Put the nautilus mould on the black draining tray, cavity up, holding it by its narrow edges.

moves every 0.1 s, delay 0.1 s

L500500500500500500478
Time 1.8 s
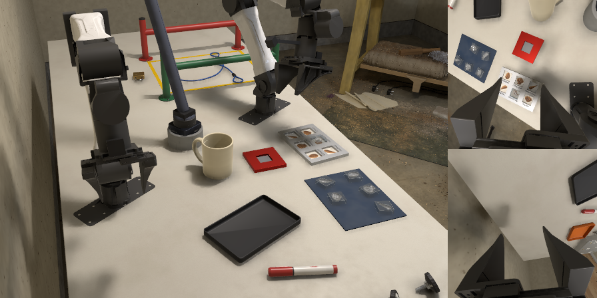C532 R450641429514590460594501534075 L541641540487589457442529577075

L502501500498504497500
L506501500495511491500
L512504500491522482500
L520506500486533473500
L526509500485541464500
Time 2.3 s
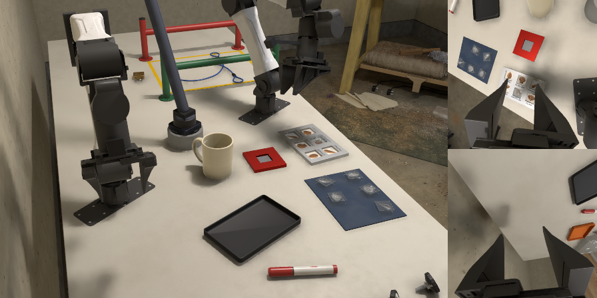C532 R450641429514590460594501534075 L542641541489589455450534580053

L531511501485546457500
L533513501487549452500
L536514502490550448500
L537515502494549446500
L538515503498547445500
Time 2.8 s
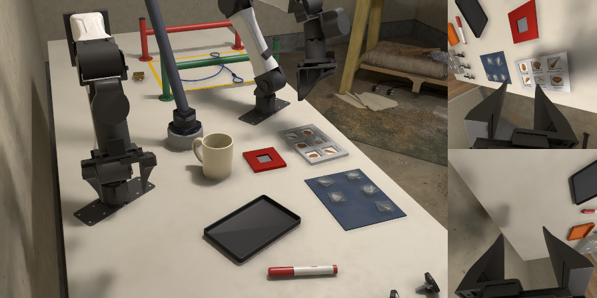C532 R450641429514590460594501534075 L551646542504583444512555583053

L538516503501544446500
L537517503504541448500
L534517502506536453500
L532517501507532457500
L528517499506527464500
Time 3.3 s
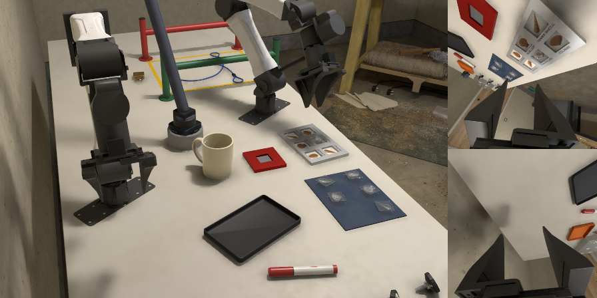C532 R450641429514590460594501534075 L560653544520577440573529561053

L523518498506522470500
L518519497505516478500
L513519498504511486500
L510515498
hold
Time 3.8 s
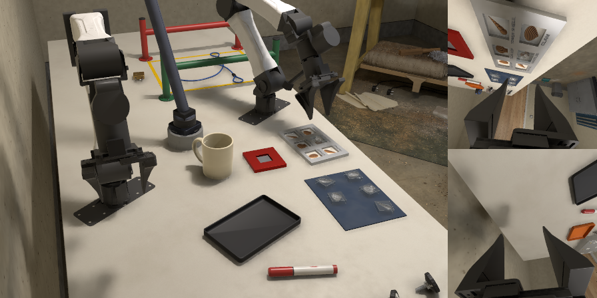C532 R450641429514590460594501534075 L565662545526576441590504544053

hold
hold
L505499497499500497500
L506503492497499497500
L508507486495497497500
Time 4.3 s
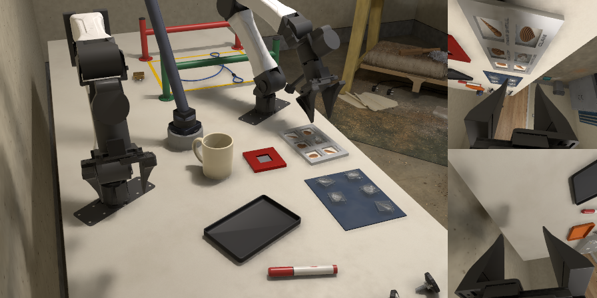C532 R450641429514590460594501534075 L565663544526575440591502542053

L509514482494496497500
L510518480493495498500
L508521485494496498500
L505521491496496499500
L503518496498497500500
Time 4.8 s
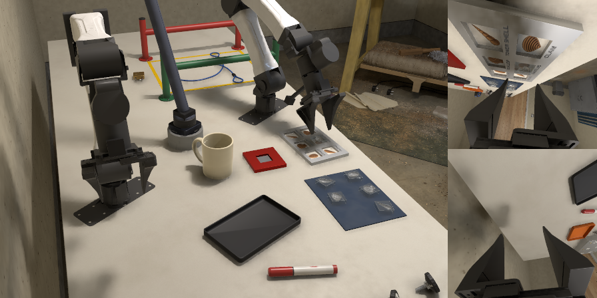C532 R450641429514590460594501534075 L566672541527574439590503544053

L501514499499498501500
L501509499
L501504499499499500500
hold
hold
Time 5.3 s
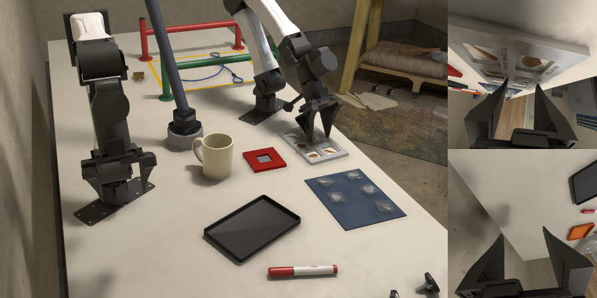C532 R450641429514590460594501534075 L565677541527575440589504545053

L502499498499499499495
L501499498
L501499498499499500495
hold
L502499499499499500495
hold
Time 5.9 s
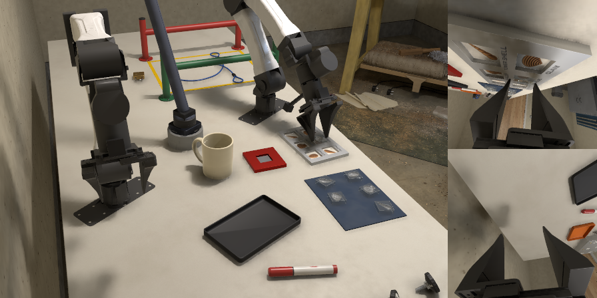C532 R450641429514590460594501534075 L565676541527575439589504545044

L501499498499499500495
L501499498
L501499498499499500495
hold
L501499499500499500495
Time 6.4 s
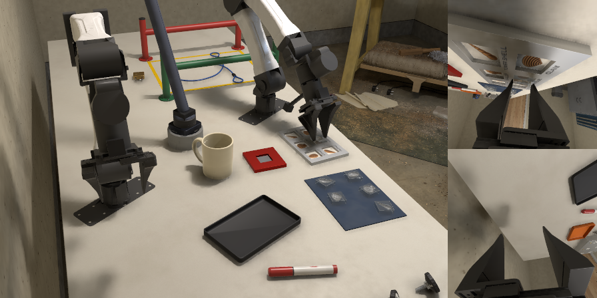C532 R450641429514590460594501534075 L566677541527575439589504545034

L498499503501499501500
L495498507503499503500
L494493508504498504500
L495487507
L496481504503497503500
L497477499502497501500
